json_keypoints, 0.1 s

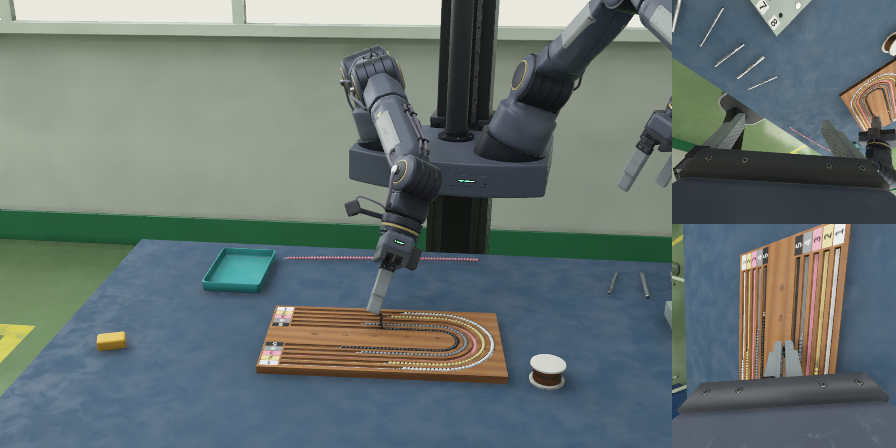R 762 1 871, 53 -18 -83, -83 -32 -47, 4. L 511 408 1045, -7 -36 -93, 82 -56 16, 110. Camera 1914 296 1494, -89 -28 -37, -30 96 -1
{"right": {"points": [697.5, 21.7, 970.3, 771.5, 4.3, 876.6, 751.9, -3.2, 865.6]}, "left": {"points": [519.2, 451.9, 1157.1, 564.2, 372.3, 1055.7, 458.1, 444.6, 1035.2]}}

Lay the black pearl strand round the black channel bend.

{"right": {"points": [705.6, 1.9, 959.0, 773.7, -13.8, 860.9, 756.6, -18.9, 851.9]}, "left": {"points": [519.1, 452.2, 1157.0, 564.1, 372.6, 1055.6, 458.0, 444.9, 1035.1]}}
